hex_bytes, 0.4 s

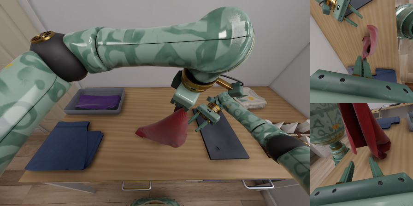R 199 478 300, -77 40 -49, -53 0 85, 43. L 81 251 245, -7 94 34, -54 25 -81, 2. Base. Head 0 46. Camera 598, 0 72 70, 100 0 0

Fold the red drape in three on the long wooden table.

8017DB7F08737E77DB9AC8258447E8803828894F3C800800800800800
